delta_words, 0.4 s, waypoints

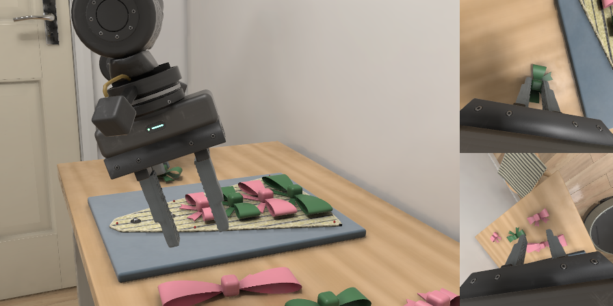R -32 221 482, 32 94 -7, -95 32 -5, 40. L -131 329 987, 32 95 -4, -13 0 -99, 21. Camera 1114, 0 29 96, 100 -1 0

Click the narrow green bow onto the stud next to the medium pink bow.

R right 0 L up 42 tipaway 0 close 9
